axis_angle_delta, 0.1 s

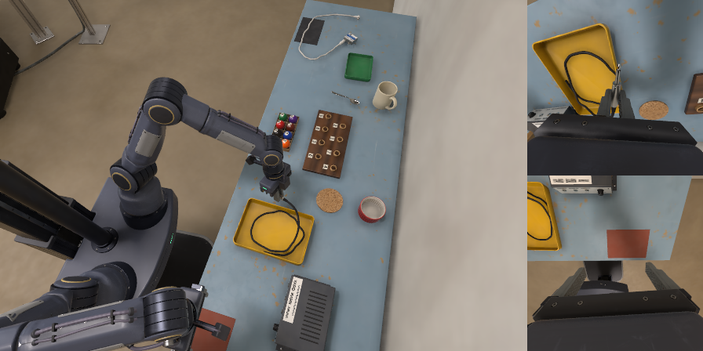R 409 -177 301, 0 0 -100, 0 -100 0, 110. L 524 255 114, 15 -17 -97, 41 91 -10, 12. Camera 589 -181 1085, -12 46 -88, 98 21 -2

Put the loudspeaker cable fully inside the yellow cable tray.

right position: 0.0 0.0 0.0
left position: -0.4 -2.1 -3.6; rotation: -0.12 -0.27 0.96 6.8; gripper: 0.0
